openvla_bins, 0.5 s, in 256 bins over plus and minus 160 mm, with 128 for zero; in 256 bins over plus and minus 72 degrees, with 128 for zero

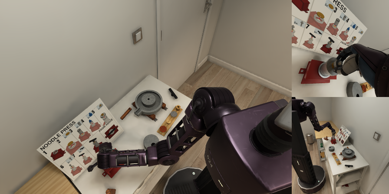R -210 303 922, 6 60 80, -39 -72 57, 23, tips 12 20 105, 20 55 105, 5 56 105, -8 36 47, -18 35 42. Base. Camera 1097, -7 -59 -80

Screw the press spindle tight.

128 128 128 122 79 63 107 128 124 128 128 132 128 128 131 128 128 127 133 128 127 132 128 128 128
